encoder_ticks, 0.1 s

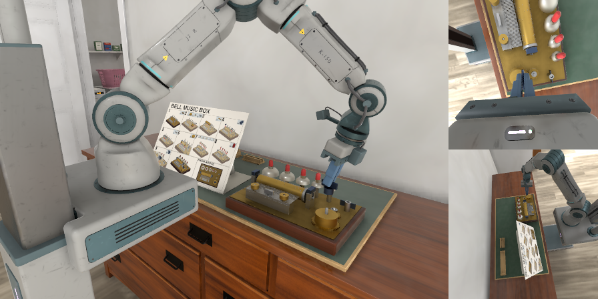R joints 36 42 -23 96 31 60 24, 400 -369 166, 5 28 -96, 99 -15 1, 4. Torso joints 612. Base. Camera -273 -589 462, 72 62 -31, 65 -76 0
2460,2526,1785,3146,2401,2735,2321,4,612,0,0,2048

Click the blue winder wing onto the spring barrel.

2484,2543,1796,3150,2380,2717,2246,0,611,0,0,2048
